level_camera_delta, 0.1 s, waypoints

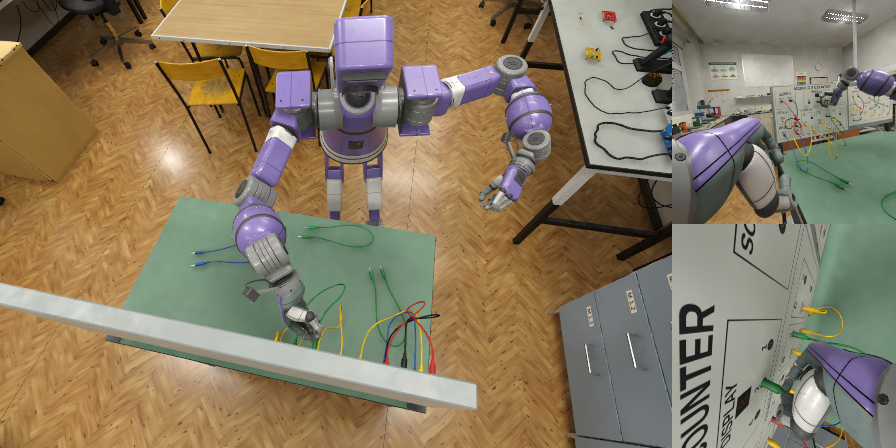R -62 715 117, 74 22 -63, -35 93 -8, 0, tips 16 38 104, 19 54 108, 6 45 63, -10 43 55. L 382 785 496, -62 75 -22, 19 42 89, 10, tips 17 -29 107, 18 -64 108, 6 -44 74, -10 -41 66. Base. Camera 1018, -4 87 49, 100 4 0

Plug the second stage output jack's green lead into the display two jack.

R501500499500500500500t502505498i501495496m500499505r500499505 L494505496500499500500t500500500i500500500m500500499r500500500 B500500500
